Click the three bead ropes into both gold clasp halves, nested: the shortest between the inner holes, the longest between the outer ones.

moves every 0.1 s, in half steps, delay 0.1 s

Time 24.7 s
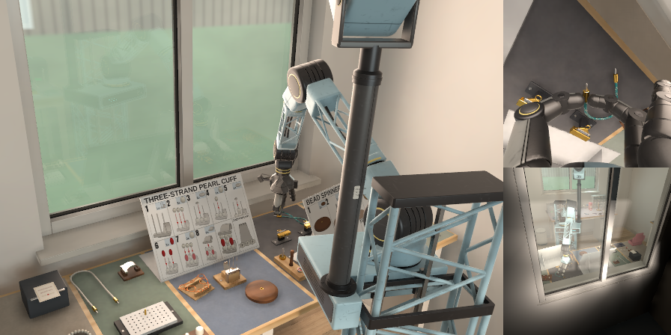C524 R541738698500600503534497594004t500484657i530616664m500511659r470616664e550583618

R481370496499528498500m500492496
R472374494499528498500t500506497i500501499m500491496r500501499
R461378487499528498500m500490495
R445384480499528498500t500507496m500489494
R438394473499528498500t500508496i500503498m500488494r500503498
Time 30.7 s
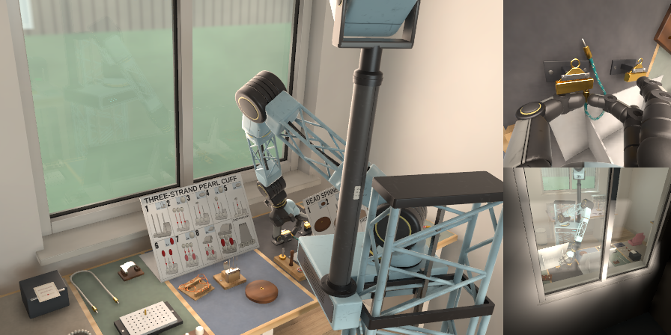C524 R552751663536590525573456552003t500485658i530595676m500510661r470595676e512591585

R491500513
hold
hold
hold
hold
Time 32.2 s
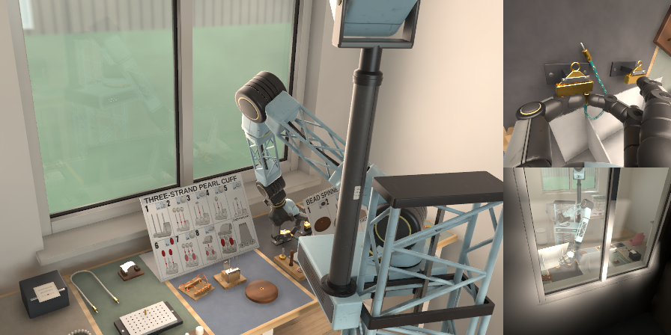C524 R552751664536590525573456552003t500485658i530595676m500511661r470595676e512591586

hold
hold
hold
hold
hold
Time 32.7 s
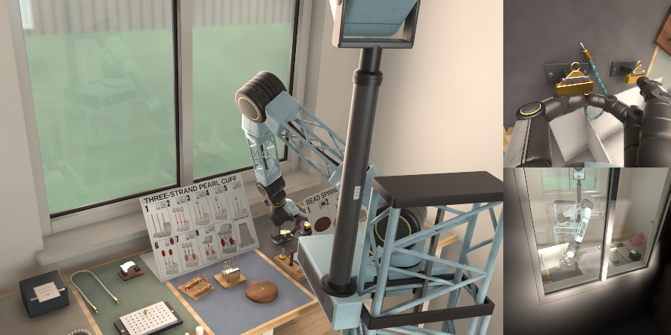C524 R552751664536590525573456552003t500485658i530595676m500511661r470595676e512591586

hold
hold
hold
hold
R498498504
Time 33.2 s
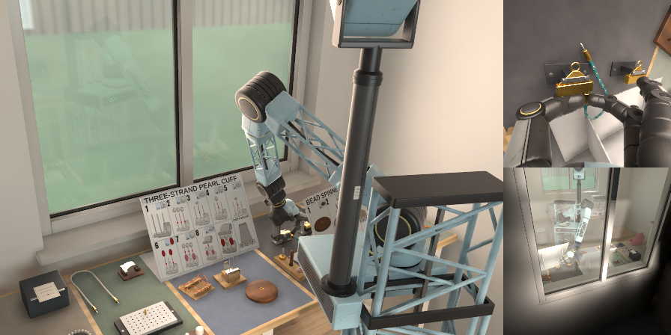C524 R552751664536590525573456552003t500485658i530595676m500511661r470595676e512591586

R500498500t500512492m500482488
Rt500504498m500493497
R500498500500500500500t500499500m500501500
hold
Rt500499500
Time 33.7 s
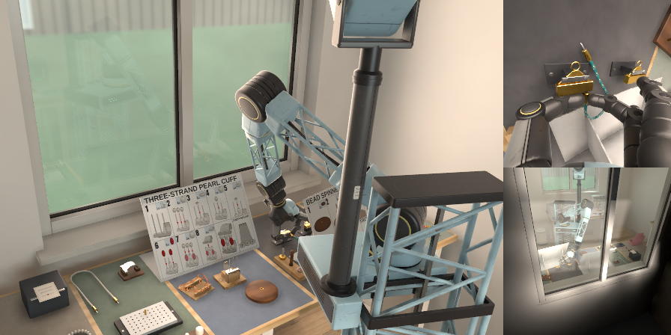C524 R552751664536590526573456553004t500484659i530595676m500511661r470595676e512591585

Rt500498500m500502500
Rt500496500m500504500
Rt500492500i500510495m500507500r500510495
Ri500517491m500506499r500517491
Rt500494499i500517490r500517490
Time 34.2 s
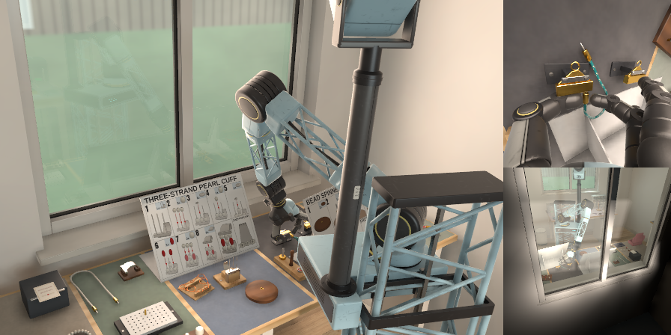C524 R552751664536590526573456553016t500478658i530604672m500517661r470604672e512591585

Ri500516489r500516489
Ri500514490r500514490
R502502499t500499500i500510492r500510492
R507504496t500501500i500506495r500506495
R510506494
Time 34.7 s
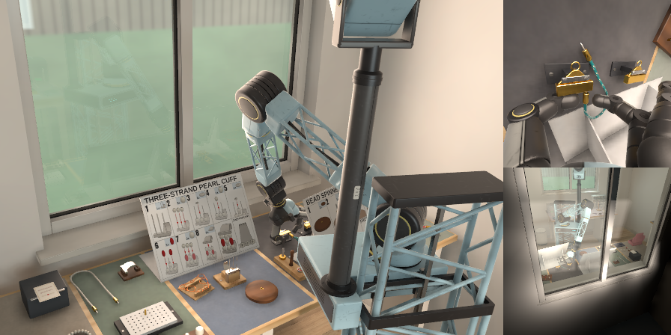C524 R552751663536590526573456552020t500475657i530623658m500519660r470623658e512591586

R508504495t500503500
Rt500504501
hold
Rt500501500m500498500
Rt500503500m500495500
Rt500504500
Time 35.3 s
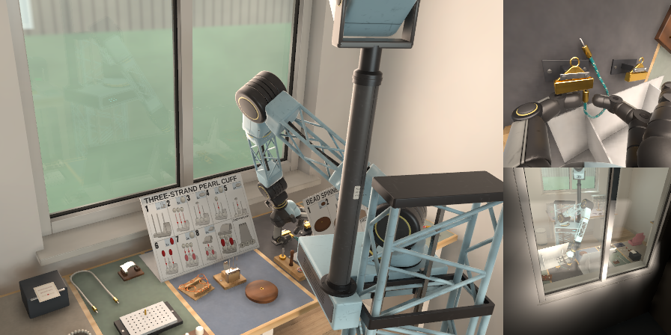C524 R553752663536590525573456552015t500479658i530625657m500518660r470625657e512591586

Rt500504500m500495500
Rt500504500m500495500
Rt500504500m500495500
Rt500499500m500495500
Rt500502498i500498502m500495497r500498502
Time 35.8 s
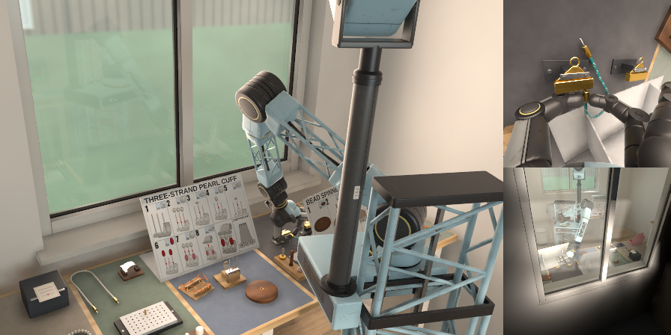C524 R553752663536590525573456552005t500483659i530625657m500511661r470625657e512591586

Ri500495504r500495504
Rt500505498m500495497
Rm500496498
Ri500497502r500497502
Ri500497502r500497502
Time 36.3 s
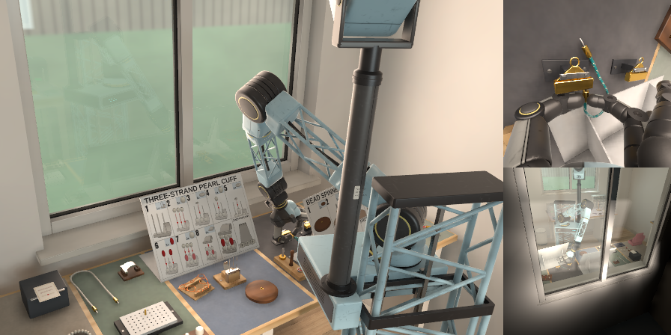C524 R553752663536590525573456552003t500484658i530619661m500510660r470619661e512591586

hold
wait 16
R498502504
R496502505
R494500509
R493500511
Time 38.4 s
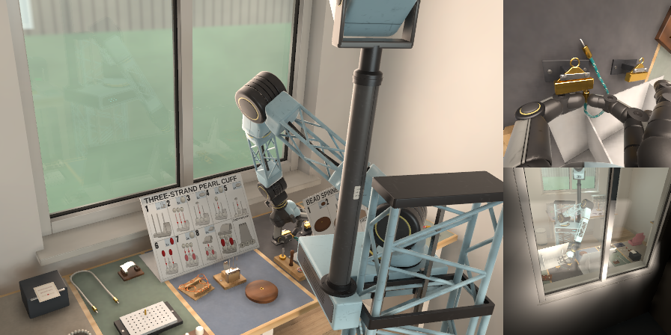C524 R553752663536590525573456552003t500484658i530617663m500510660r470617663e512591586

R493500511i500499501m500494497r500499501
R493502511
Rt500505497i500497502m500493496r500497502
hold
Ri500497503m500491495r500497503
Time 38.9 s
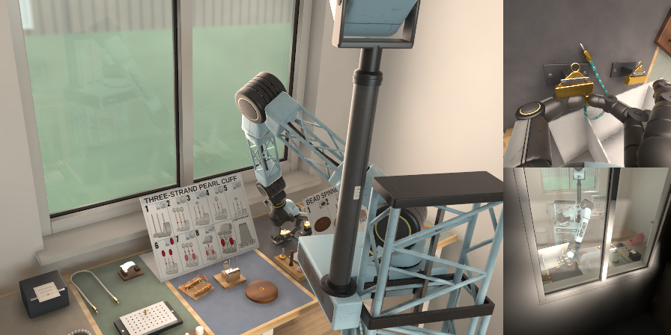C524 R552752664536590525573456553003t500484658i530614665m500510660r470614665e512592586

hold
Rt500506497i500497502m500490495r500497502
R498500504t500507496i500498501m500489494r500498501
R500500500t500505497i500500499m500491495r500500499
Rt500502499i500502499m500497499r500502499
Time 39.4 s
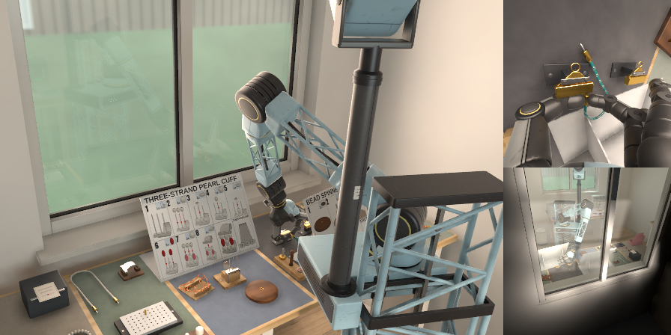C524 R552752664536590526573456553003t500484658i530611667m500510660r470611667e512592586

Rt500499500m500501500
hold
Rt500498500m500501500
Rm500501500
Rt500496500m500504500
Rt500493501i500504497m500508500r500504497
R500500500t500493501i500507494m500506500r500507494
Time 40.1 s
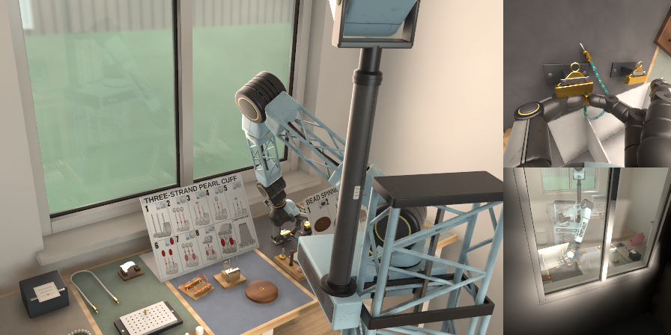C524 R552752664536590526573456553009t500482657i530613666m500514660r470613666e512592586

Rt500494500i500509493r500509493
R502500496t500496500i500507494r500507494
R513502483502500496500i500505496r500505496
R523502469504500495500t500499500
R519506474t500503500i500503497r500503497
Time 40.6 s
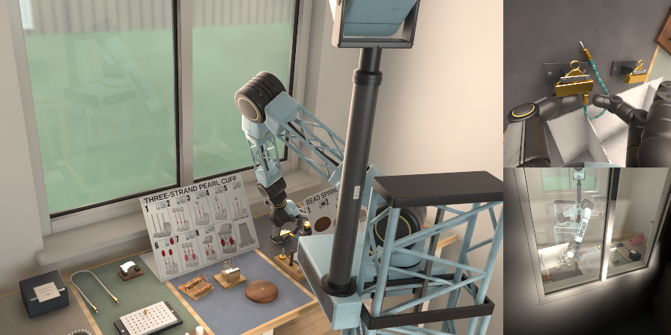C524 R554752662537589526572455552020t500475658i530622659m500518660r470622659e510592583

R509508492t500504500
R504508502
Ri500503497r500503497
hold
Ri500503497m500498500r500503497
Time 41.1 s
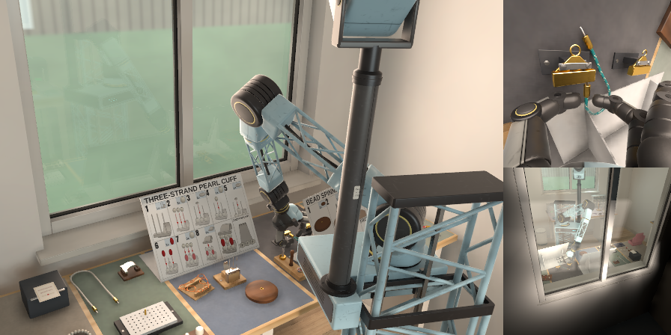C524 R556753660538589527572454552017t500479658i530622660m500518660r470622660e510593583

Rt500504500m500495500
Rt500505500
Rm500495500
Rt500504500m500495500
Rt500504500m500495500
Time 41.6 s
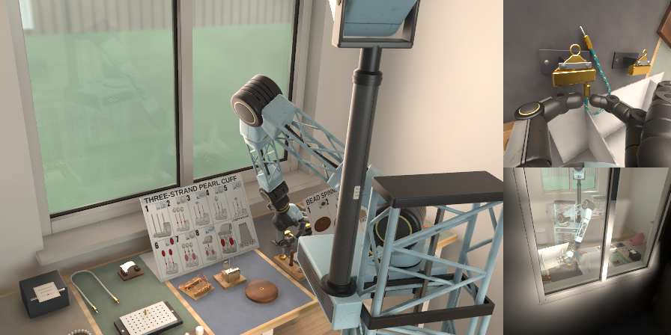C524 R556754660538589527572454552006t500483658i530621660m500512660r470621660e510593583

Rt500504500m500495500
Rt500504500m500494500
Rt500500499m500497499
Rt500506496i500502498m500490494r500502498
Rt500512493i500498501m500482488r500498501
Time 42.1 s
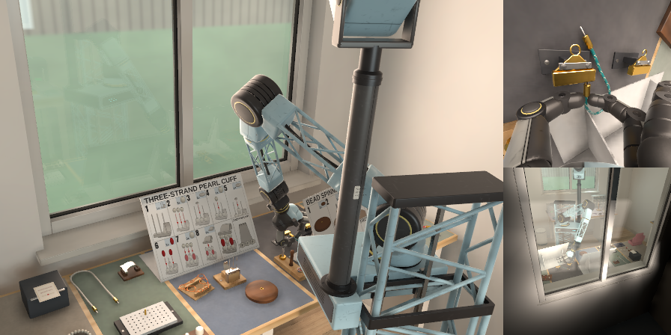C524 R556753660538589527572454552002t500485658i530621660m500509661r470621660e510593583

Rt500516490i500495504m500476483r500495504
Rt500512493i500493506m500482488r500493505
Rt500508496i500493505m500488493r500493505
Rt500506497m500490495
Rt500507496i500496502m500489494
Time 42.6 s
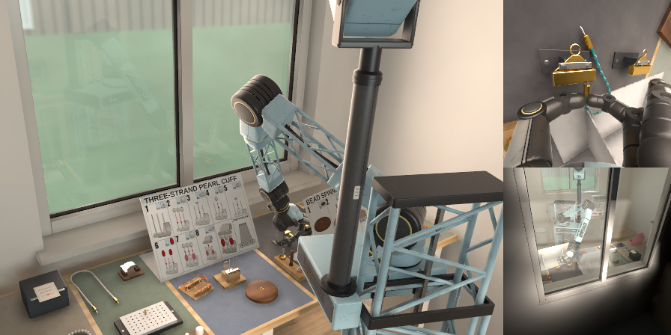C524 R556754660538589527572454552000t500486658i530609669m500508660r470606671e510593583

Ri500496502m500488493r500502499
Rt500508496i500495503
R498500504t500508495i500494504m500487492
R495500508t500509495i500494503
R492500510i500497501m500485491
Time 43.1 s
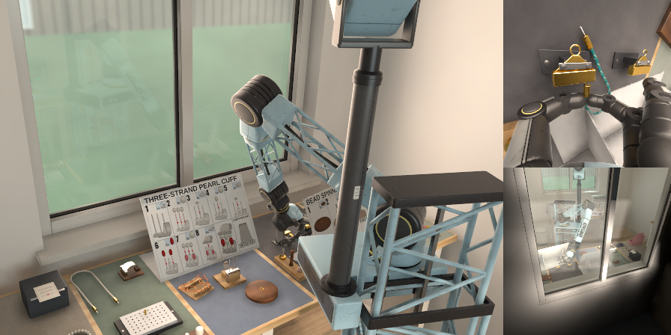C524 R556754660538589527572454552000t500486658i530601674m500508660r470608670e510594583

R490498514502500499500t500511494m500483490
R489498516t500512493i500497501m500481488
R487500517t500514492i500496502m500479486
R491500515t500515491i500495502m500478485
hold
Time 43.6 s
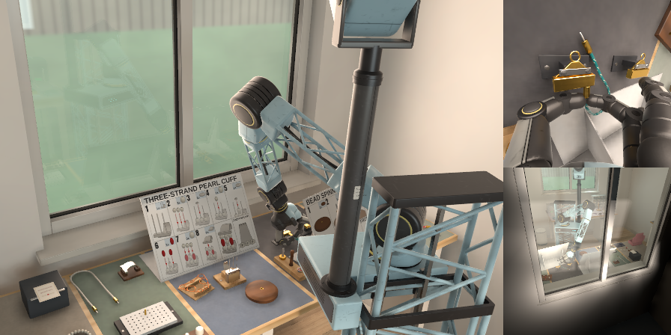C524 R555753661538588527572453552000t500487658i530597676m500508660r470608670e509595583

hold
R498500504
R501500497
R502500496
hold
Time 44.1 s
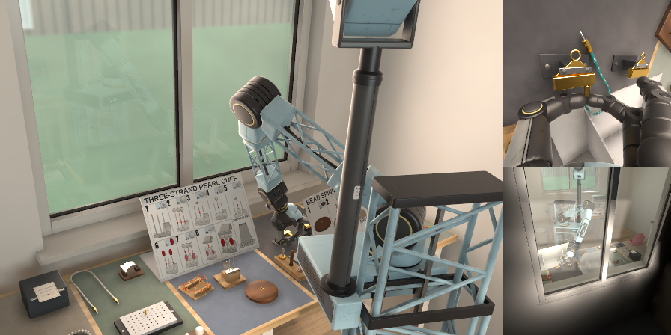C524 R555753661538588528572453552000t500487658i530594676m500508660r470608670e509594583

hold
R499500503
R498500504
Rt500509494i500508496m500485490r500504497
Rt500500498i500520489m500498497r500507495
Rt500494500i500519489m500508500r500514489
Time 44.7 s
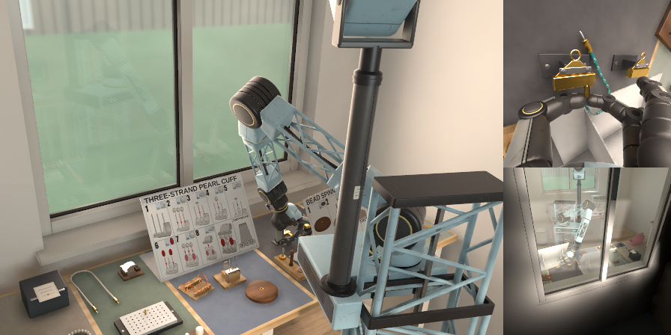C524 R555753661538588528572453551000t500487658i530599674m500508660r470610669e509594583

Rt500493500i500519487m500510500r500513490
Rt500494500i500514489m500508500r500508494
Rr500505496
Rt500499500m500501500
Rm500499500
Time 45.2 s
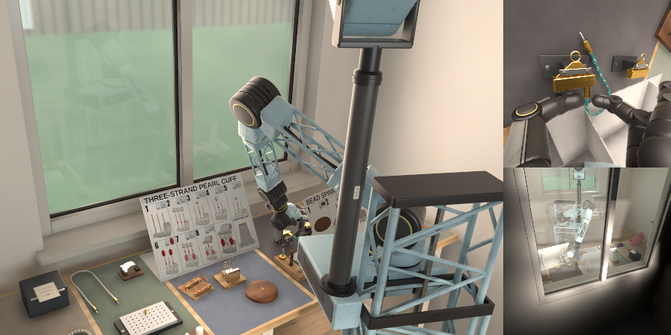C524 R554753661538588528572453551016t500480657i530624658m500519660r470624658e509595583

hold
hold
R494484494t500497500m500503500r500502498
R488464489498500501500
R484440486498500504500
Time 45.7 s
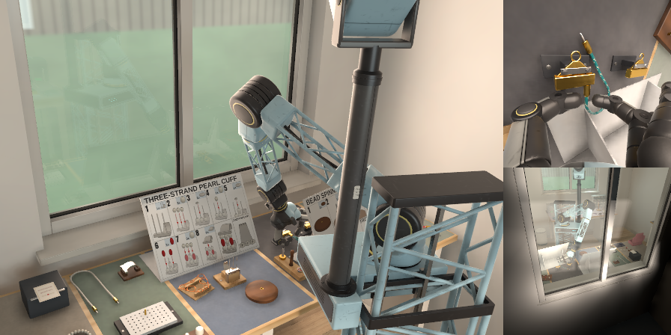C524 R553750660538588527572453552018t500478658i530624657m500520660r470623659e509591580

R487422491494500506500
R494410506490500511500e567412493
R499406522487500517500e587408511
R506404532485502521500e608406524
R512400535483500522500
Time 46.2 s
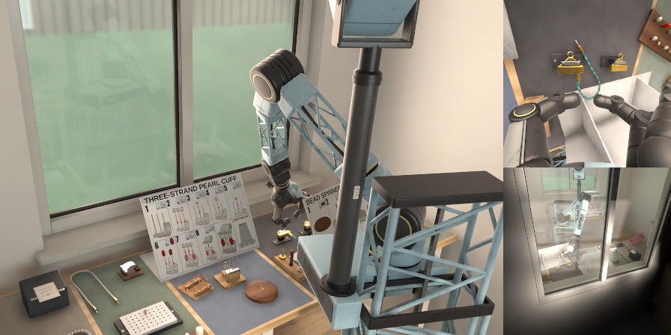C524 R551727663527594520577466555021t500477658i530625657m500521660r470623659e528569579

R518396536483500522500
R533392541485512521500
R547390548487526517500
R564394552491538513500
R575402555494544509500
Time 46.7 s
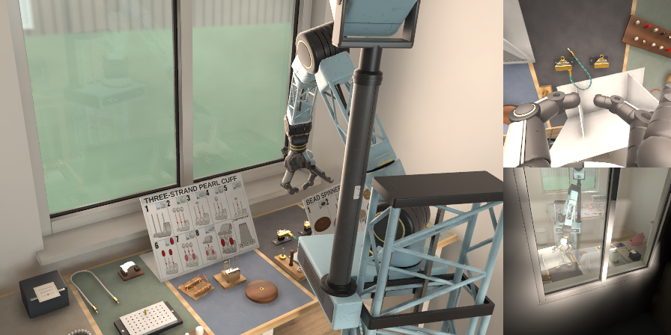C524 R561700673513599507589486544021t500477658i530625657m500521660r470623659e555553583

R585410553494546509500
R593416550496546509500
R606428544498548508500
R615438536498550508500
R623456526499550506500
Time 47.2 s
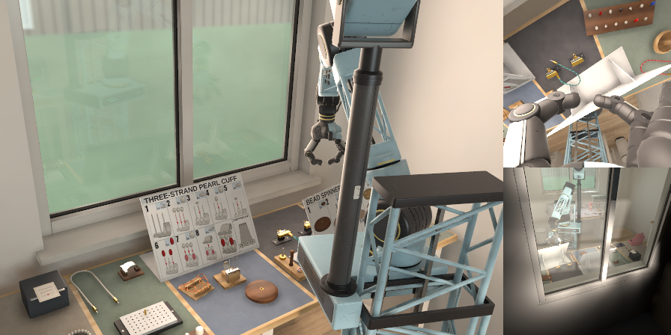C524 R587679685506600500600494502021t500477658i530625657m500521660r470623659e567549587

R628470519499548503500
R631486509500546500500
R633496504499544498500e522514535
R634502498499544498500e523516540
R633504497500544500500e529516543
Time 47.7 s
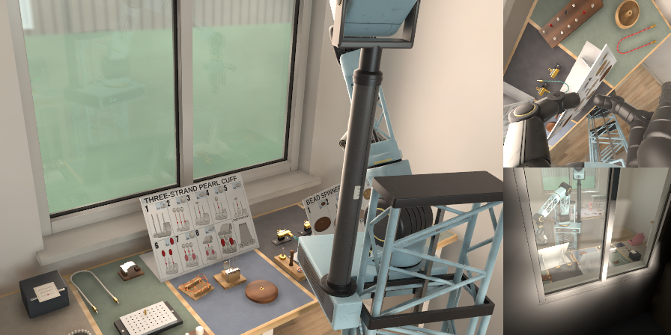C524 R621675687504600498592496461021t500477658i530625657m500521660r470623659e575551596

R633504497500544500500e535518544
R635504497500544500500e537524547
R632510499502544499500
R631516498502546499500
R627532498500548500500
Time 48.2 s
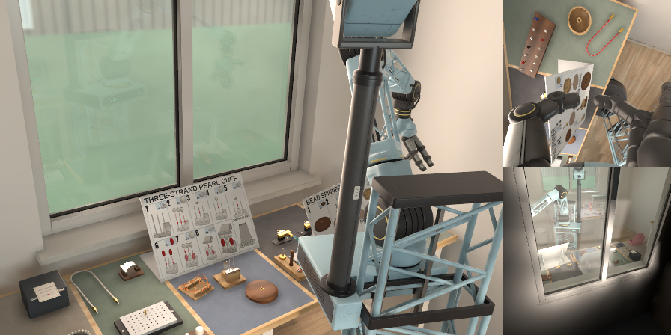C524 R657677686502600497568496427021t500477658i530625657m500521660r470623659e586558609

R620550500500550500500
R610572502502550499500
R596588503502550499500
R580604504502548499500
R567614505502546499500
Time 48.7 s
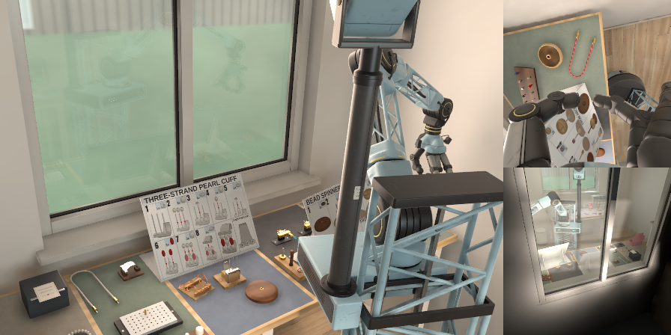C524 R684697686500600496528497404021t500477658i530625657m500521660r470623659e600575629

R558618506503544498500
R555620505503544498500e537584559
R547624503503538498500e537588555
R537628503502528499500
R523616502502516499500
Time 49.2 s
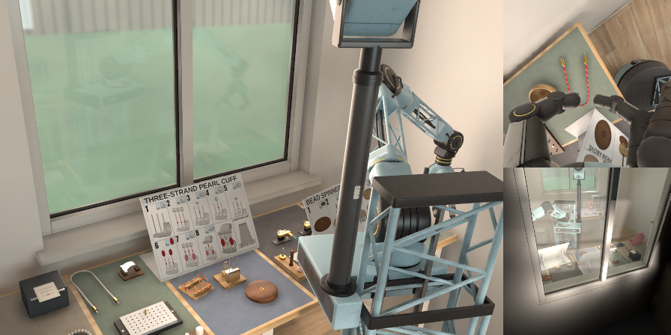C524 R698729687499600497493497400021t500477658i530625657m500521660r470623659e612598644

R512598504
R504574502
R500554500
R500530500
hold
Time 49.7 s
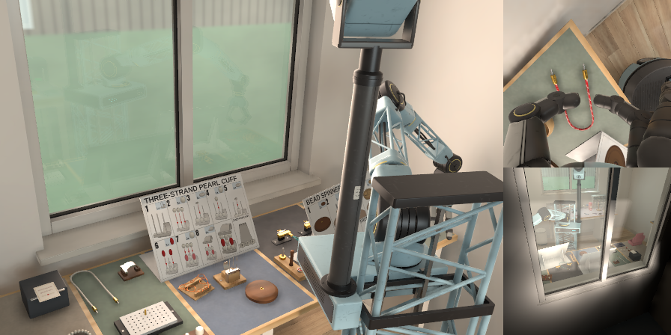C524 R700748687499600498490498400021t500477658i530625657m500521660r470623659e617609649

hold
hold
hold
R510522501502492499500
R520544502502486499500
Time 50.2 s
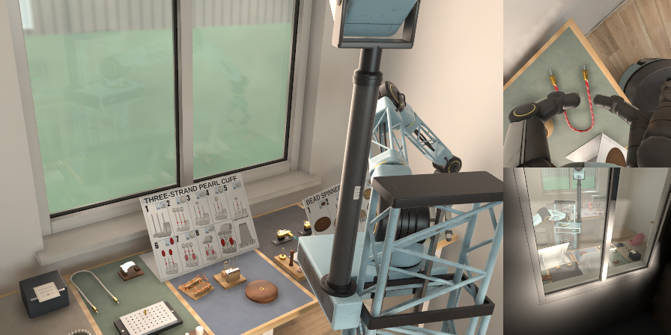C524 R701749687500600498493498400021t500477658i530625657m500521660r470623659e618610649

R524560501500486500500
R517562501500490500500e526542512
R509546499502494499500e515532509
R502526499e506518506
R500508500
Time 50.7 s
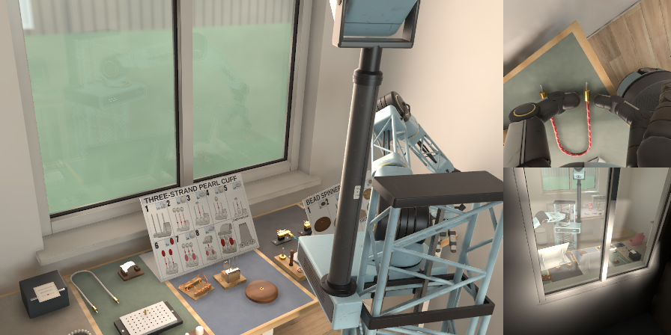C524 R705762688500600499501499400020t500477657i530625657m500521659r470623659e623618651

Rt500500501m500500501
hold
Rt500500502
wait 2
Rt500503501m500497501r500502498
Rt500504500m500495500
hold
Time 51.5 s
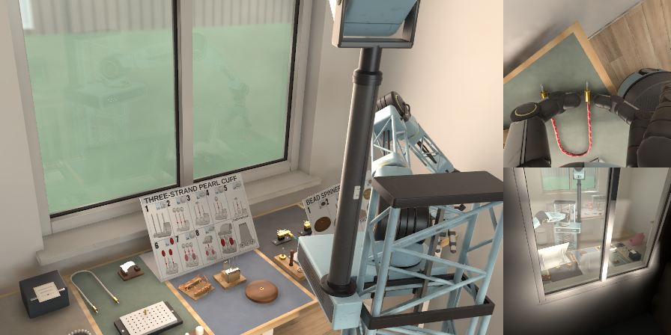C524 R705762688500600499501499400016t500479657i530625657m500519660r470622659e623618651

Rt500503500m500495500
Rt500503501m500496501
Rm500496501
Rt500503501m500496501
Rt500504500m500495500
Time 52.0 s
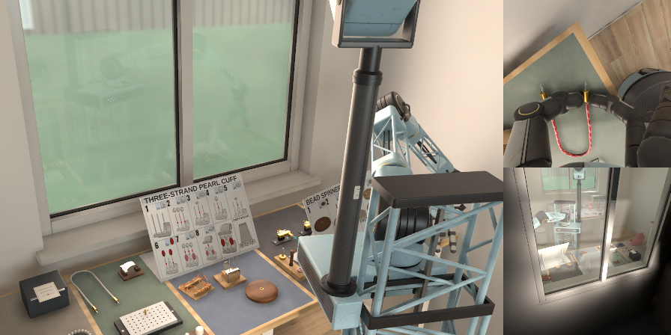C524 R705761688500600499501499400007t500483658i530625657m500513660r470622660e623618651

Rt500501499i500499501m500496498
Rt500506496i500494505m500489493r500499500
Rt500511493i500493506m500481488r500496504
Rt500512493i500492506m500480487r500493506
Rt500512494i500492506r500493505
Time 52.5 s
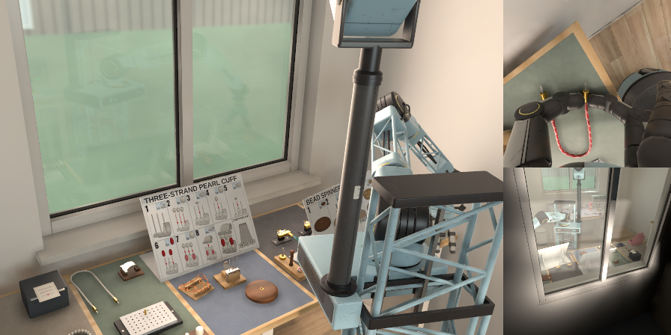C524 R705762688500600499501499400003t500484656i530618662m500510658r470617664e623618651

Rt500510495i500492506m500484491
Rt500508497i500492505m500488494r500496503
Rt500506498i500492505m500491496r500497502
Rt500503499i500495503m500494498r500499500
Rt500501500i500501499m500497499r500503497
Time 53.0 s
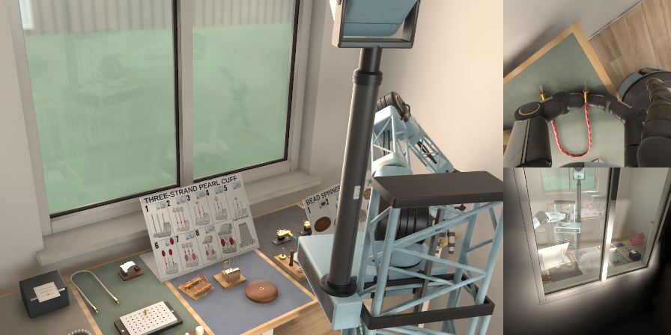C524 R705762688500600499501499400003t500484656i530606670m500511659r470609669e623618651

Ri500506496r500503497
Rt500502500i500507495r500504497
Ri500506496r500503498
Ri500504497r500503498
Ri500503498
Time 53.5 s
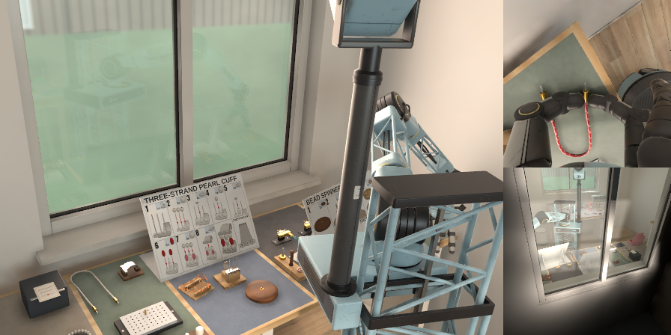C524 R705762688500600499501499400004t500484657i530615664m500511659r470615665e623618651

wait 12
R499496498
R499484498
R499474498
R499468498t500503499m500496498r500501499
R500464500i500500501m500495498r500501500
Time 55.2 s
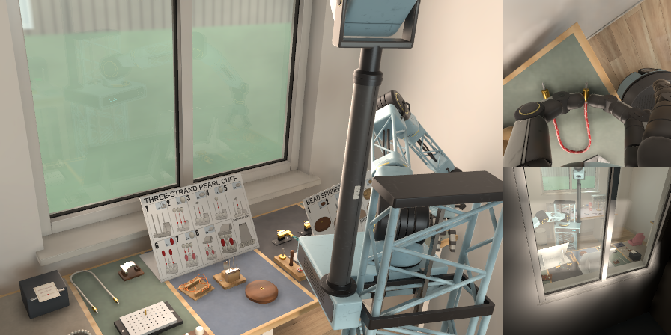C524 R705758687500600499501499400004t500484657i530616664m500511659r470615664e622615650

R500462500t500504498i500499501m500494497r500499501
R500462500i500497502m500493497r500497502
R498464501t500505497i500499501m500492496r500498501
R498470501i500498502r500497502
R500476500t500506497i500497502m500491495
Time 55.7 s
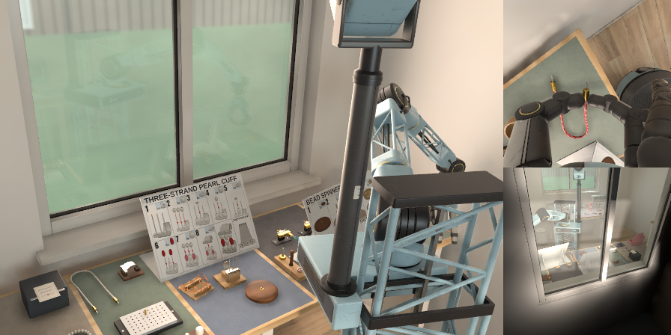C524 R705749687500600499501499400003t500484657i530615665m500511660r470614666e620609648

R502486499t500507497i500501499m500490495r500497502
Ri500501499m500489494r500497502
R500500500t500508496i500498501m500488494r500497502
Rm500487493r500497502
R500496500t500509495i500496503m500486492r500497502
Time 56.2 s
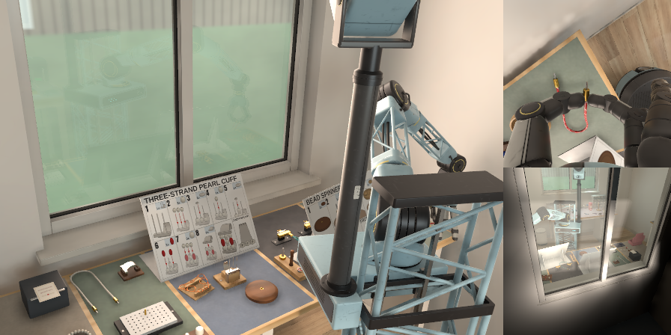C524 R705746688500600499501499400003t500484658i530612667m500511660r470610668e620608648

R498482501i500495503m500485491r500497502
R496462500500498500500t500510494r500497502
R496436500t500511494m500484490r500497501e481464486
R494414502500498500500i500497502m500483490r500497501e477454482
R489390505500496500500e471440473
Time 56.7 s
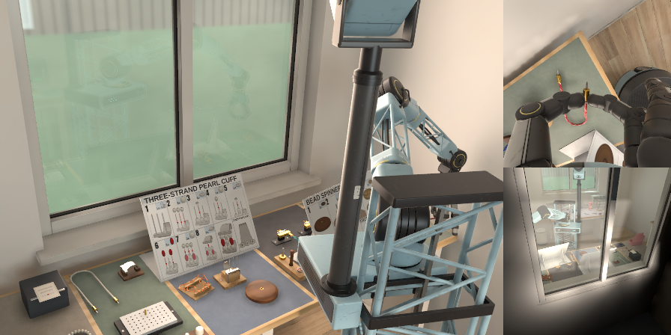C524 R704736688500600499501499400003t500485658i530606671m500511660r470605671e617600645

R487370506t500512493i500496502m500482489r500498501e471432466
R486362509498496501500m500481488r500498502e472434463
R486364511498496501500e474438462
R484366515498494501500t500513492i500498501m500480487r500497502e476444463
R482368516498492501500i500497501m500479486e479450463
